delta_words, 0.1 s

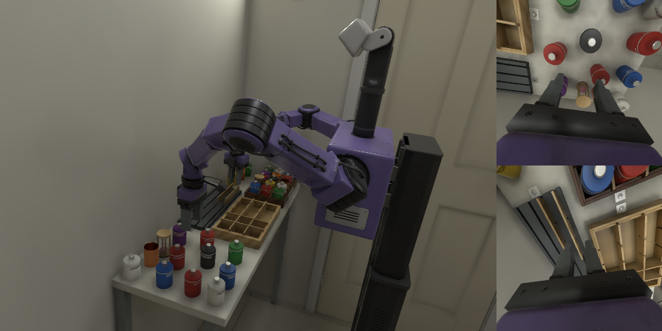R -4 579 1321, 0 100 0, 87 -1 -49, 24. L -126 553 925, 0 100 0, -36 0 -93, 57. Base. Camera 677, 3 36 93, 100 -9 0

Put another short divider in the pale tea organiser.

R left 7 down 41 away 22 ccw 9 L right 0 B500500500
